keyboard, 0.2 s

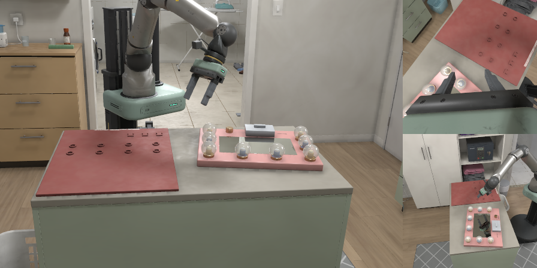R -7 385 1336, -39 85 -35, -69 -1 72, 70. Base. Camera 563, 1 35 94, 100 -3 0

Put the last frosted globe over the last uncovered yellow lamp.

> w1
